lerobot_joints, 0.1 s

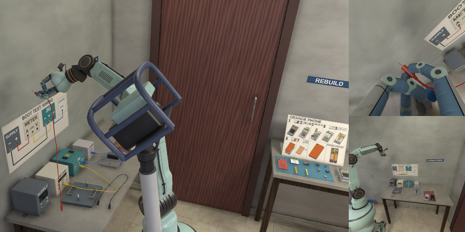R joints 29 -4 76 47 59 129, 536 -101 1472, 83 23 -51, -49 -14 -86, 16, tips 0 25 106, 12 4 144, -9 2 142. Torso joints 278. Base. Camera -250 989 2006, 17 -88 -43, -97 -22 8
{"j1.pos": 28.9, "j2.pos": -4.2, "j3.pos": 75.8, "j4.pos": 47.0, "j5.pos": 59.5, "j6.pos": 128.5, "grip.pos": 11, "thumb_x.pos": 0.0, "thumb_y.pos": 25.2, "thumb_z.pos": 106.3, "index_x.pos": 12.4, "index_y.pos": 3.8, "index_z.pos": 143.9, "middle_x.pos": -9.0, "middle_y.pos": 2.0, "middle_z.pos": 141.9, "t1.pos": 277.6, "forward.pos": 0.0, "left.pos": 0.0, "turn_left.pos": 0.0}

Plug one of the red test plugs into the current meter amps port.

{"j1.pos": 27.4, "j2.pos": -4.1, "j3.pos": 81.6, "j4.pos": 42.1, "j5.pos": 58.2, "j6.pos": 128.6, "grip.pos": 1, "thumb_x.pos": 0.0, "thumb_y.pos": 25.0, "thumb_z.pos": 107.2, "index_x.pos": 0.4, "index_y.pos": 1.8, "index_z.pos": 137.9, "middle_x.pos": 1.6, "middle_y.pos": 1.2, "middle_z.pos": 136.4, "t1.pos": 277.6, "forward.pos": 0.0, "left.pos": -0.1, "turn_left.pos": 0.0}
